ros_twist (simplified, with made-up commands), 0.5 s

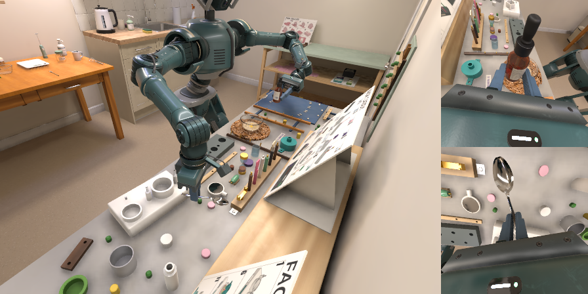R 451 -622 121, -1 0 -100, 33 -94 -1, 7. L 401 49 176, -22 -85 -47, -97 26 -1, 35. Base. Camera 742 -951 605, -44 68 -59, 82 57 4

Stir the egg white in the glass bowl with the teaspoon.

right_twist: {linear: {x: -0.036, y: 0.131, z: 0.061}, angular: {x: 0.37, y: 0.03, z: 1.33}}
right_gripper: {position: 0.000}
left_twist: {linear: {x: 0.069, y: 0.037, z: 0.001}, angular: {x: 0.00, y: 0.00, z: 0.00}}
left_gripper: {position: 0.000}
cmd_vel: {linear: {x: 0.000, y: 0.000}, angular: {z: 0.000}}
